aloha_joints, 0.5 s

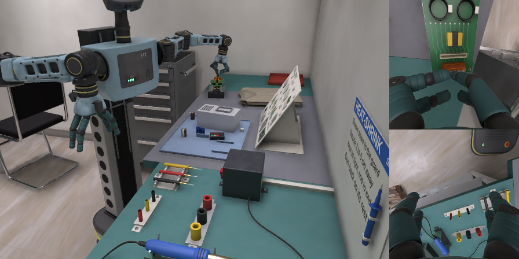R joints 13 100 -1 112 -76 97 111, 379 -425 218, 0 0 -100, 0 100 0, 112, tips 19 -66 131, 19 66 131, -19 66 131, -19 -66 131. L joints 83 117 -93 55 93 -92 -33, 53 753 111, -15 -8 -99, -86 -48 17, 0, tips 1 0 133, 19 -13 106, -19 -12 105, -19 13 105. Torso joints 655. Base. Camera 1098 -873 602, -55 72 -42, 80 60 -2
[1.449, 2.050, -1.625, 0.967, 1.616, -1.614, -0.580, 0.00, 0.001, 0.000, 0.133, 0.019, -0.013, 0.106, -0.019, -0.012, 0.105, -0.019, 0.013, 0.105, 0.219, 1.752, -0.020, 1.946, -1.331, 1.692, 1.939, 1.00, 0.019, -0.066, 0.131, 0.019, 0.066, 0.131, -0.019, 0.066, 0.131, -0.019, -0.066, 0.131, 0.655, 0.000, 0.000, 0.000]

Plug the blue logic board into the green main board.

[1.487, 2.222, -1.551, 1.157, 1.631, -1.551, -0.556, 0.00, 0.001, 0.000, 0.132, 0.019, -0.013, 0.106, -0.019, -0.012, 0.105, -0.019, 0.013, 0.106, 0.220, 1.751, -0.021, 1.943, -1.331, 1.692, 1.936, 1.00, 0.019, -0.066, 0.131, 0.019, 0.066, 0.131, -0.019, 0.066, 0.131, -0.019, -0.066, 0.131, 0.655, 0.000, 0.000, 0.000]
